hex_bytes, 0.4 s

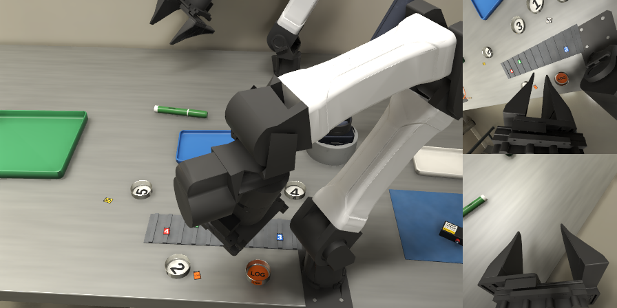R -162 496 1033, -60 77 -20, -66 -34 67, 75. L 30 510 470, -18 92 35, 72 37 -59, 21. Camera 617, 0 65 76, 100 0 0

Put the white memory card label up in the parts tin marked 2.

80080080080080080000094F782945622886DCAB88
